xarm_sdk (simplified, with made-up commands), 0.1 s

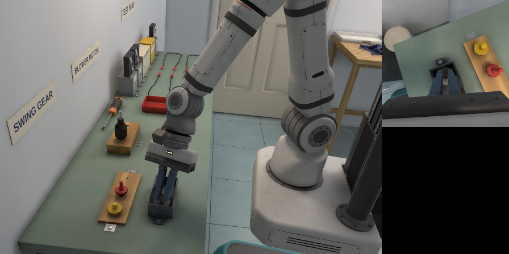R 393 249 47, 9 46 -88, 98 -19 0, 10. Camera 254 823 589, 13 -85 -51, -98 -19 7
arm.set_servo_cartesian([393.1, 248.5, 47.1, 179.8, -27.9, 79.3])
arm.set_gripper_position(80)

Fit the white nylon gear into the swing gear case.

arm.set_servo_cartesian([393.1, 248.6, 38.9, 179.7, -27.9, 79.3])
arm.set_gripper_position(0)
